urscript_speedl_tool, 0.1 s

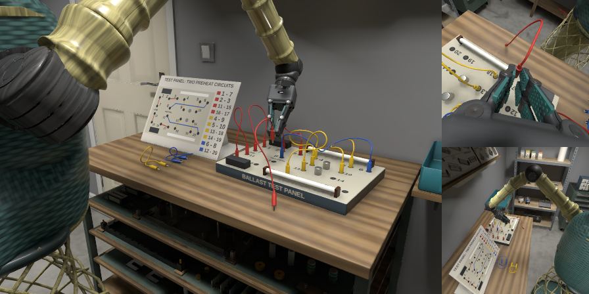R 157 283 970, -27 73 -62, -92 0 40, 11. Base. Camera 441, -1 33 95, 100 2 0

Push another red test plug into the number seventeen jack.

speedl(in_tool([-0.123, 0.005, 0.119, -0.01, 0.04, 0.05]), a=5)
rq_move(255)
set_base([-0.001, 0.000, 0.01])
